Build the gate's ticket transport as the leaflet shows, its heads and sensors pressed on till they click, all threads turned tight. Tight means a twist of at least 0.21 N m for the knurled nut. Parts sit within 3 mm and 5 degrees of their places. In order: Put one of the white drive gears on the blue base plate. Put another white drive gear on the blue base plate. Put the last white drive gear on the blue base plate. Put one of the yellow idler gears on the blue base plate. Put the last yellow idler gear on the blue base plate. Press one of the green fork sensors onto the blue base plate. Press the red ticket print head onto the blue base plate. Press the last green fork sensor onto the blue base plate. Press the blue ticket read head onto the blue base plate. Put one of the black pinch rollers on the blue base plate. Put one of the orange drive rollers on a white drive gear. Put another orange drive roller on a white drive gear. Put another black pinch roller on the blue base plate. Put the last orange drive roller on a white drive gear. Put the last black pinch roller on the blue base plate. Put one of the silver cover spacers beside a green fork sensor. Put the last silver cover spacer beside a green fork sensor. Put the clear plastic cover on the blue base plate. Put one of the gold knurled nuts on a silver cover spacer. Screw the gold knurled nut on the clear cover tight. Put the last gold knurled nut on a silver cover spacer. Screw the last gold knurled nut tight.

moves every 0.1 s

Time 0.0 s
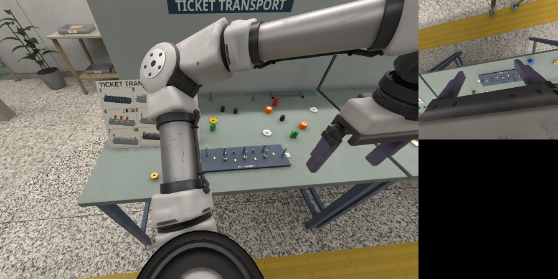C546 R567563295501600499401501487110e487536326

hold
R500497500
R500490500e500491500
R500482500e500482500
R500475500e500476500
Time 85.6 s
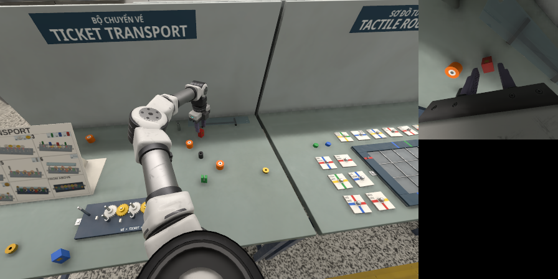C546 R494652414500600500559500581042e465573330

R500517500
R501513500
R500508500
R500504500
hold
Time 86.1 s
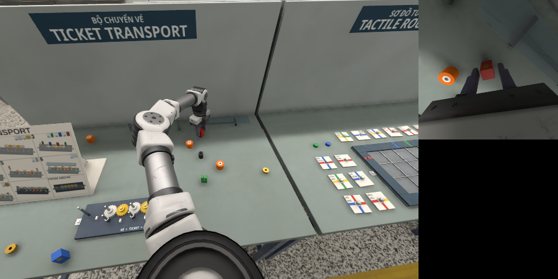C546 R495658414500600500559500581042e466576330

hold
R500500500500500500460
R500500500500500500460
R500500500500500500460
R500500500500500500460
hold
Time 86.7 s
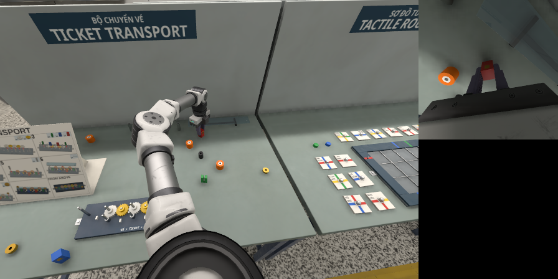C546 R495658414500600500559500581025e466576330

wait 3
R500495500
R500489500
R500478500
R500468500
R500461500
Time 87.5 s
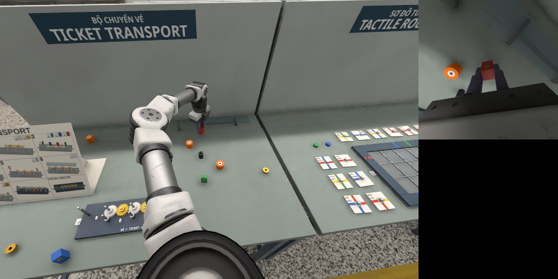C546 R495650414500600500559500581025e465571330

R500460499
R500465499
R500472500
R500481500
R500489500
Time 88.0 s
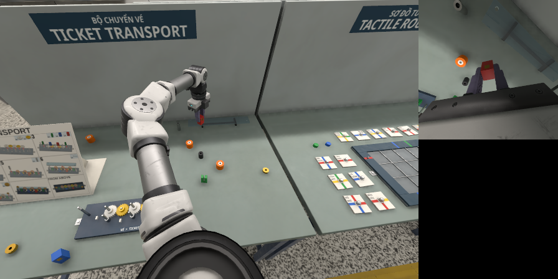C546 R495634414500600500559500581025e465563328

R500495500
hold
hold
B499501500
R500500500 B494505500
B483514500
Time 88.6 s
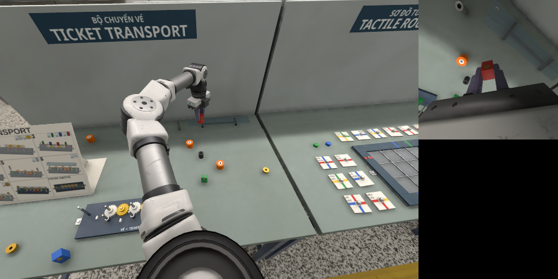C546 R494633414500600500559500581025e465562328

B471524500
B462531501
B457535501
B456535501
B460532500
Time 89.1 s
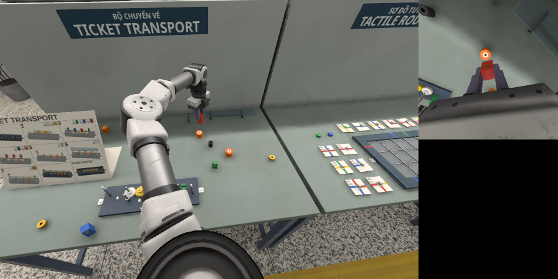C546 R495632414500600500559500581025e465562328

B469526500
B480517500
hold
hold
hold
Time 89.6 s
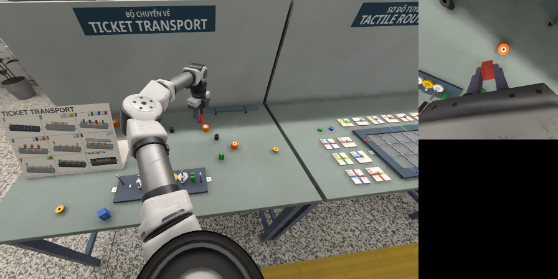C545 R495632414500600500559499581025e465562328

hold
hold
hold
hold
hold
hold
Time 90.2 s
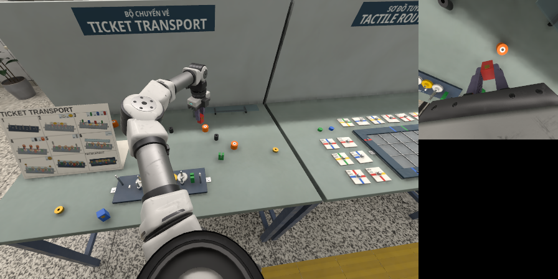C546 R495632414500600500559500581025e465562328

R498500493500502500500
R495501485500505500500
R489502471500509500500
R484504458500512500500
R480504446500515500500
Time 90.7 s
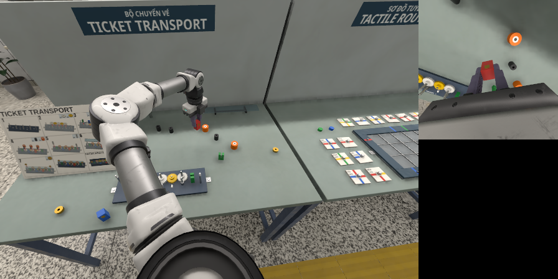C546 R490634401500600501569499572025e454558321

R479505439499517500500
R477505435499517500500
R477506435499517500500
R477505435499517499500
R477505435499518499500
